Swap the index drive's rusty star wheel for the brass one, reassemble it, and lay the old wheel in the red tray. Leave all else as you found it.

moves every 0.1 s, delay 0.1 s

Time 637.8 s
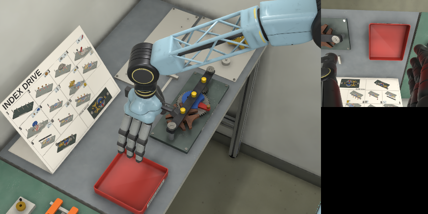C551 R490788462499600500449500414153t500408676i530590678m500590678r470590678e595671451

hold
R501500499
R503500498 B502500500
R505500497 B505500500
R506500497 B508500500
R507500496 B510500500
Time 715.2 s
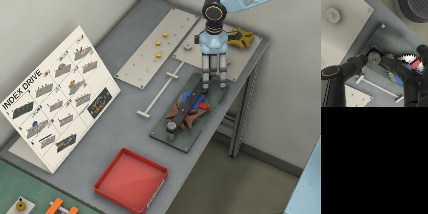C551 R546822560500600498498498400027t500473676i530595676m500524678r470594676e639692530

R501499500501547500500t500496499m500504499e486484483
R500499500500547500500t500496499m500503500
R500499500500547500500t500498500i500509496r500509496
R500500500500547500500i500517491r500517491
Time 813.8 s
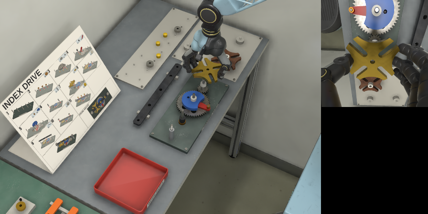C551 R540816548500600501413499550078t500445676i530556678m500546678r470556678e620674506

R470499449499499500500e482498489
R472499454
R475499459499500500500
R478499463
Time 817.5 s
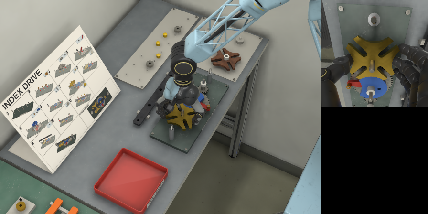C551 R518833512500600501413500549078t500445676i530556678m500545678r470556678e595679501

hold
R500502501t500513499i500494500m500493499r500493500
Rt500501500i500500501m500499500r500500501
R500502500t500499500i500501500m500501500r500501500
Ri500501500m500501500r500501500
R501502500i500501500m500501500r500501500
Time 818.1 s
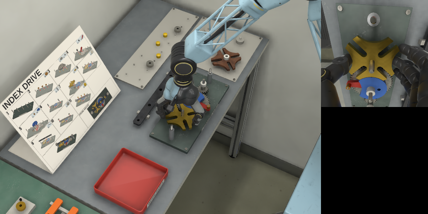C551 R518833512500600501413499550081t500442676i530557678m500547678r470557678e595679501

Rt500499500i500501500m500501500r500501500
Rt500496500i500505500m500506500r500505500
Rt500491500i500509500m500514500r500508500
R500500500m500516500r500508500
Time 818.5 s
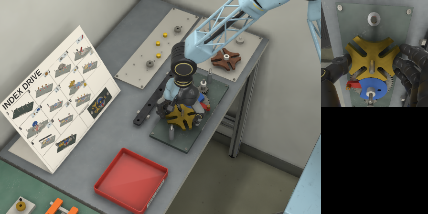C551 R518834512500600501413500549087t500440676i530560678m500550678r470560678e595679502

R500498500t500495500i500504500m500511500r500504500
R500487500i500500499r500500499
R500475500i500498500r500498500
R500470500
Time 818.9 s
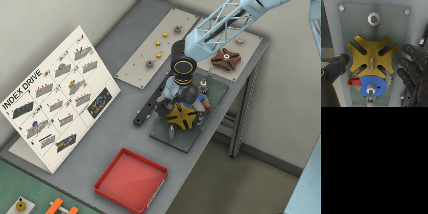C551 R518830512500600501413500549106t500434676i530565678m500563678r470565678e596678501

R500473500i500499500
R499484500
R500495500
hold
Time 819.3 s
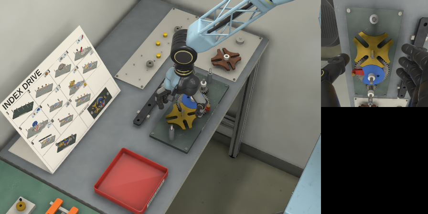C551 R518821512500600501413499549106t500434676i530564678m500564678r470564678e601673496

hold
Ri500501500r500501500
Rt500496501i500510500m500504501r500510500
Rt500487502i500524497m500513501r500524497
Rt500483502i500545489m500521501r500545489
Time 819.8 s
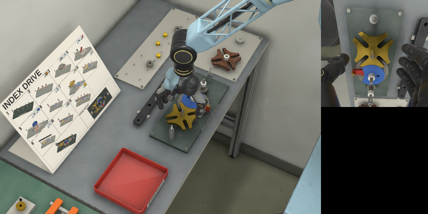C551 R518821512500600501413500549108t500433676i530566678m500565678r470566678e601673496

Rt500480500i500545483m500521499r500545483
Rt500487499i500531485m500514499
Ri500515490m500506499r500514490
Rt500495499i500509493r500509493
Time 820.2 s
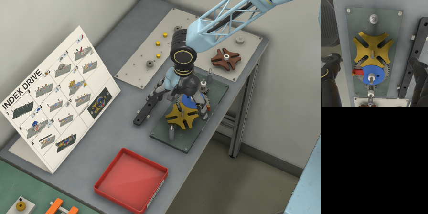C551 R518821512500600501413500549153t500413677i530615664m500589678r470615664e601673496

Rt500496499
R501499501t500500499m500498500r500504497
R506500510t500506500m500495500
R513502520t500509500m500492500e510503510
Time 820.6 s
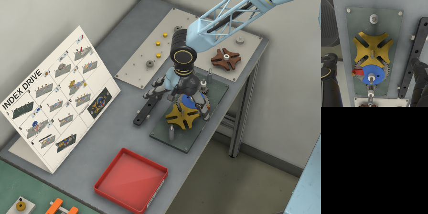C551 R518821513500600501413500549153t500410676i530624658m500589678r470625657e602673497

R520504531t500510500m500490500
R525504539t500509499m500490499
R528505545500500501500t500508499m500490499
R530506549t500507499m500490499
